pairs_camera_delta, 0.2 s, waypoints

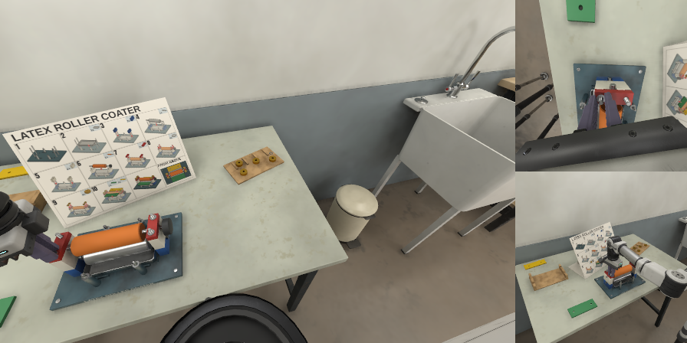R -463 180 457, 1 71 71, -50 -61 61, 14. Base. Head -15 45. Camera 579, 0 -71 -71

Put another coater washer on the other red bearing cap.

position x=+0 y=+0 z=+0 rotation rx=+0.0 ry=+0.4 rz=-0.4 grip=+10 | base forward=+0 left=+0 turn_left=+0.0
